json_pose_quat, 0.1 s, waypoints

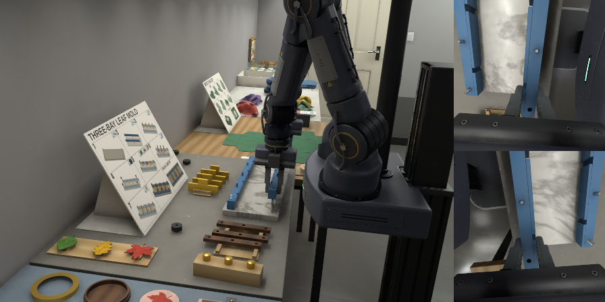R 254 -233 86, 0 0 -100, 100 -2 0, 22. L 261 105 86, 0 0 -100, -100 2 0, 22. Base. Camera 191 1263 570, 17 -94 -31, -98 -19 3
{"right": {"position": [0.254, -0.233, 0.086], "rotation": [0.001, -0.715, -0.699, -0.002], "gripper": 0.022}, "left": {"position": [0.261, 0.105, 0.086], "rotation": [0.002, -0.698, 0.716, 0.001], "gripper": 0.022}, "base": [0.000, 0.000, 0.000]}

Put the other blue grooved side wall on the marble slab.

{"right": {"position": [0.255, -0.234, 0.082], "rotation": [0.001, -0.716, -0.698, 0.000], "gripper": 0.000}, "left": {"position": [0.262, 0.105, 0.080], "rotation": [0.001, -0.700, 0.714, 0.000], "gripper": 0.000}}
